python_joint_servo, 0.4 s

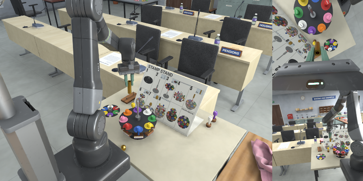R joints -32 24 99 0 56 152, 438 159 251, 0 1 -100, -87 50 0, 21. Torso joints 524. Base. Camera -223 -562 850, 59 59 -55, 70 -71 -2
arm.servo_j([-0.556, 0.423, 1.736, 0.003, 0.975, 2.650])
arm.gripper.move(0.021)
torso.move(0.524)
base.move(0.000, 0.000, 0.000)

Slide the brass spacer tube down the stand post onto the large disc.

arm.servo_j([-0.381, 0.219, 1.863, -0.001, 1.059, 2.478])
arm.gripper.move(0.000)
